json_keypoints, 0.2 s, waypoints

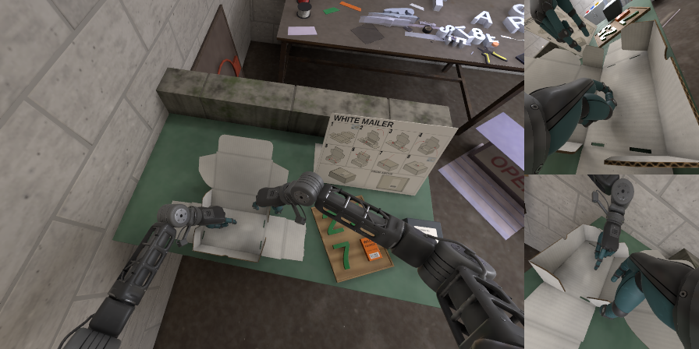R 422 -42 976, -7 0 -100, 30 95 -2, 35, tips 15 14 125, 15 84 126, 6 44 75, -10 40 66. L 410 150 872, -1 3 -100, -22 98 3, 0, tips 33 -78 95, 30 -111 121, 6 -40 64, -10 -38 59. Base. Head -5 66. Camera 220 -5 1737, 41 -4 -91, -9 -100 0
{"right": {"points": [430.3, -41.2, 1095.6, 414.2, -67.8, 976.5, 430.4, -15.3, 975.3], "thumb": [15.4, 14.0, 124.5], "index": [15.4, 83.8, 125.7], "middle": [5.7, 44.0, 74.6], "ring": [-10.1, 40.1, 66.1]}, "left": {"points": [411.6, 146.1, 992.2, 408.1, 159.7, 872.6, 412.5, 140.2, 871.9], "thumb": [32.6, -78.3, 94.7], "index": [29.6, -111.0, 120.9], "middle": [5.6, -40.1, 63.6], "ring": [-9.8, -37.6, 58.7]}, "base": [0.0, 0.0, 0.000], "head": [-0.088, 1.151]}

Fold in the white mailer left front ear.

{"right": {"points": [441.6, -47.0, 1046.9, 430.8, -56.6, 927.4, 436.6, -37.5, 927.0], "thumb": [16.6, 41.1, 118.9], "index": [18.0, 52.0, 119.9], "middle": [6.0, 43.9, 72.1], "ring": [-10.1, 40.1, 63.6]}, "left": {"points": [409.3, 143.7, 982.0, 405.0, 162.9, 863.2, 409.5, 143.5, 861.5], "thumb": [32.7, -78.3, 94.8], "index": [24.5, -97.9, 125.0], "middle": [5.7, -40.2, 63.5], "ring": [-9.8, -37.6, 58.6]}, "base": [-0.1, -0.2, 0.000]}
